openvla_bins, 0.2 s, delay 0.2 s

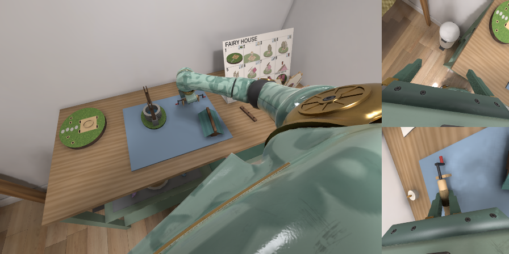R -3 -154 802, 8 16 98, 32 93 -18, 17. L -528 251 339, -30 26 92, 74 -55 40, 110. Base. Camera 592, 0 -59 -81

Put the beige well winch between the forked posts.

121 125 100 123 112 110 0 128 128 128 128 128 128 255 128 128 128
